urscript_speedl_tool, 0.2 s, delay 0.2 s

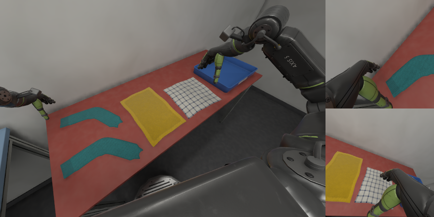R 197 285 424, -13 99 -7, -32 3 95, 96, tips 15 -12 123, 21 106 124, 4 106 125, -13 107 122, -28 104 102. L -606 468 367, 0 100 -2, 36 -2 -93, 96, tips 15 12 123, 21 -106 124, 4 -106 125, -13 -107 122, -28 -104 102. Base. Camera 610, 0 78 62, 100 0 0

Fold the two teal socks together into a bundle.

speedl(in_tool([0.299, -0.002, 0.132, 0.52, 1.29, 0.05]), a=5) # right
rq_move(0) # right
set_thumb([0.000, 0.000, 0.000]) # right
set_index([0.000, 0.000, 0.000]) # right
set_middle([0.000, 0.000, 0.000]) # right
set_ring([0.000, 0.000, 0.000]) # right
set_little([0.000, 0.000, 0.000]) # right
speedl(in_tool([0.000, 0.000, 0.000, 0.00, 0.00, 0.00]), a=5) # left
rq_move(0) # left
set_thumb([0.000, 0.000, 0.000]) # left
set_index([0.000, 0.000, 0.000]) # left
set_middle([0.000, 0.000, 0.000]) # left
set_ring([0.000, 0.000, 0.000]) # left
set_little([0.000, 0.000, 0.000]) # left
set_base([0.000, 0.000, 0.00])
